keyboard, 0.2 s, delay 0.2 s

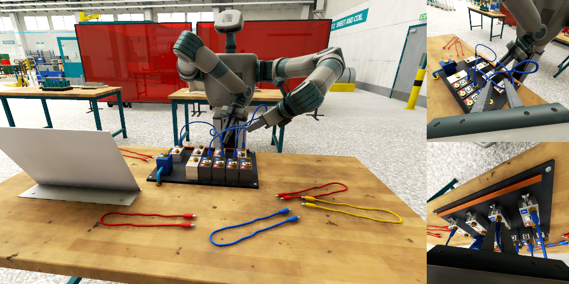R 47 374 994, -37 81 -45, 77 0 -64, 13. L 153 250 820, -42 55 72, 73 -26 63, 34. Base. Camera 1327, 0 36 93, 100 0 0

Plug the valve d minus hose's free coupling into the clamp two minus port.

R> f6 x13
